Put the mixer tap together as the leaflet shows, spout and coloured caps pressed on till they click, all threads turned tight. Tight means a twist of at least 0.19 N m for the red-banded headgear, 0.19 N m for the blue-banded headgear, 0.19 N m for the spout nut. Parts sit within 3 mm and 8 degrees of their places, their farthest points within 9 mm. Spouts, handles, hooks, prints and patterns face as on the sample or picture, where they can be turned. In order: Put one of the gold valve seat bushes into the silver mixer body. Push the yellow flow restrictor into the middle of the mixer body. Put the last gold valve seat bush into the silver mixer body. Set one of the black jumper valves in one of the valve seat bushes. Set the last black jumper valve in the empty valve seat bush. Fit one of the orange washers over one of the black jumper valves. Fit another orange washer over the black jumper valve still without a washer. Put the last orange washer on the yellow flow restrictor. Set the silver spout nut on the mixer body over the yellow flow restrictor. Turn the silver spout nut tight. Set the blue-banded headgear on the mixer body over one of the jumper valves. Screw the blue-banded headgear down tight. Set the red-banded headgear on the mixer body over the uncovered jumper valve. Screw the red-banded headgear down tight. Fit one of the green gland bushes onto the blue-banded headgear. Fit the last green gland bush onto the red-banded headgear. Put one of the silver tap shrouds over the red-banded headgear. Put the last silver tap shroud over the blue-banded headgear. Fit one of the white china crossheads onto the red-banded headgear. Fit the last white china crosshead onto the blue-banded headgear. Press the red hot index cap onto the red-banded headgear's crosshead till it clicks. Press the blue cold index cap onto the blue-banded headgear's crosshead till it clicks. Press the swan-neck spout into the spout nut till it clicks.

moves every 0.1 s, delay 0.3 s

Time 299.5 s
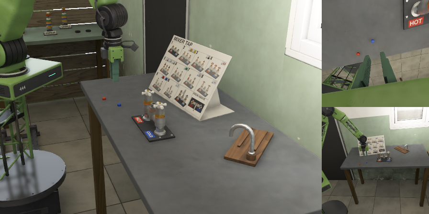C524 R451630605500600500536500407026e395473640

R486533518
R493530510
R497523505
R499515501
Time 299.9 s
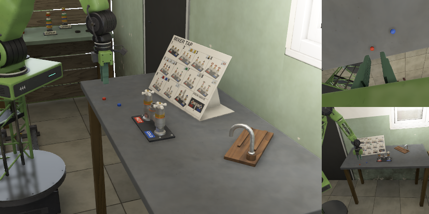C524 R440640619500600500536500407026e395471645

R500509500
R500504500
hold
hold
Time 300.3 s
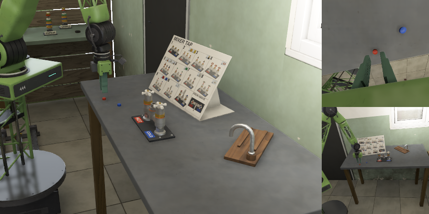C524 R439649621500600500536500407026e403477641

hold
hold
R499504500
R499508501
R500513501
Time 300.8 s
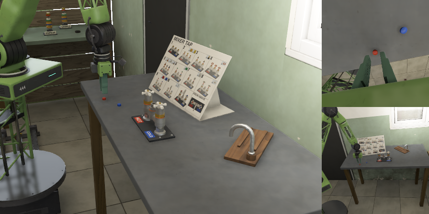C524 R439649621500600500536500407026e404478641

R500516500
R500515500
R499510500
R500505500
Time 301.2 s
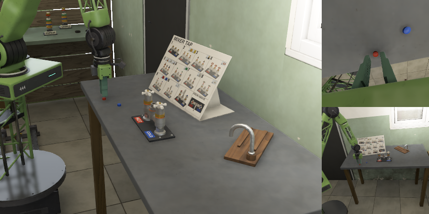C524 R439653621500600500536500407026e407479640

R500504499
R500502500
hold
R500500500500500500481
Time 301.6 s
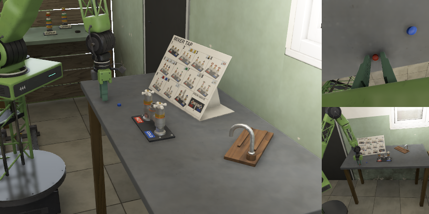C524 R439657621500600500536500407026e410483637

R500500500
hold
hold
hold
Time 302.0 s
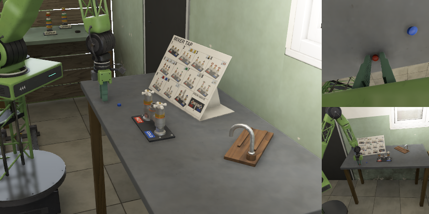C524 R439658621500600500536500407019e411483637

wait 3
R500494500
R502487498
R508481491
R517478482499500499500
